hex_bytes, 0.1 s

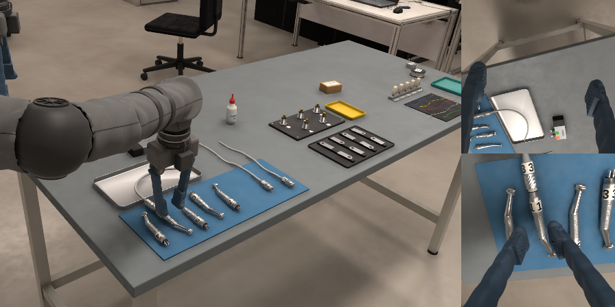R -87 624 843, -4 100 4, 73 0 69, 25. L -443 421 949, 0 100 0, -28 0 96, 124. Camera 678, 3 50 86, 100 -7 0

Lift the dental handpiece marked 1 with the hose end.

7F88058408038007F1CC6800800800800800800000
